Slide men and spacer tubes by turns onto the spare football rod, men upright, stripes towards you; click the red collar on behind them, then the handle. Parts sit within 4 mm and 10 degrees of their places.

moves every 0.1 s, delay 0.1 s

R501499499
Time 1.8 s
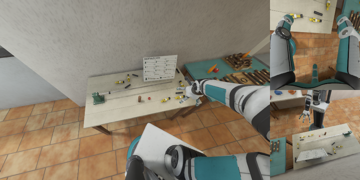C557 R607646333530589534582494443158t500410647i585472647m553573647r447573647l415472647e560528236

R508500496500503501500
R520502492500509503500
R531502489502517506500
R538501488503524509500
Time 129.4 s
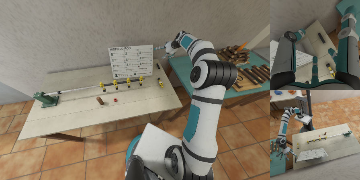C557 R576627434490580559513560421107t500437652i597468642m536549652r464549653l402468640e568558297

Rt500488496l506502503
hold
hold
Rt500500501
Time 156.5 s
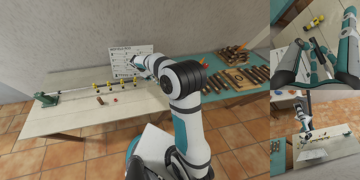C557 R539654382554582517420557481017t500489642i600467640m516513645r486511644l411471645e537552288

R481499494
R474499493
R468499493
R467499492
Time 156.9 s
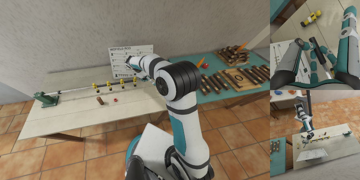C557 R530654380554582517420557480017t500489642i600467640m516513645r486511644l411471645e533553288

R468499492
R471499492
R476499494
R486498496
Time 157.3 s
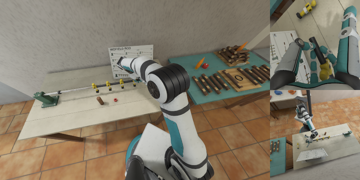C557 R517654377554582517420557480017t500489642i600467640m516513645r486510644l411471645e528555288

hold
hold
hold
hold
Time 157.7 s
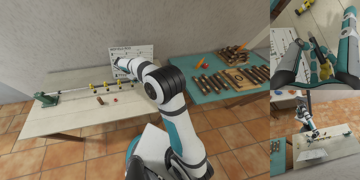C557 R513654376554582517420557480017t500489642i600467640m516513645r486510644l411471645e526556287

Rm493496497r506497498
Rt500495502i503499498m496500499r503502499l494498497
Rt500485504i504499497m502508501r497510501l487496492
Rt500479505i510497491m505513502r493515502l482494489
Rt500482503m505513501r493515502
Ri509497493m503511501r496513502l489497492
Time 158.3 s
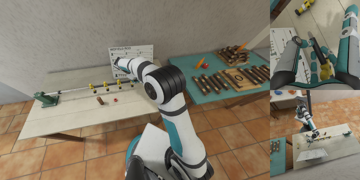C557 R513654376554582517420557480033t500476645i603466638m518519646r483517645l401468639e526556287

Rm501505500r499506500l492498493
Ri507498494r501502500l494498495
R501497498
R503487498502500501500
